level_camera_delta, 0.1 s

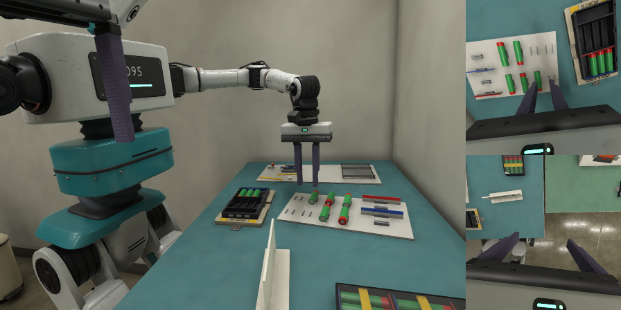R -166 32 247, 0 100 0, -46 0 -89, 128. L 187 265 705, -1 100 0, -90 -1 44, 31. Base. Camera 329, -2 23 97, 99 10 0

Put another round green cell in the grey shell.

R500500500 L514513496499503499500 B500500500
